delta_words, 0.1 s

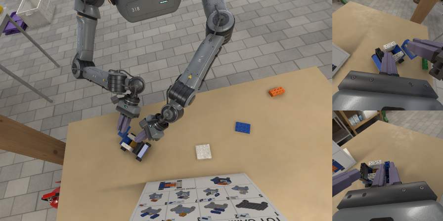R -303 660 282, -44 54 -71, -85 0 53, 14. L -223 665 230, -77 57 -27, -33 0 94, 0. Camera 785, -14 87 47, 99 15 0

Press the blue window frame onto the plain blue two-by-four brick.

R left 7 down 4 near 9 close 14 L down 1 tipaway 0 open 1
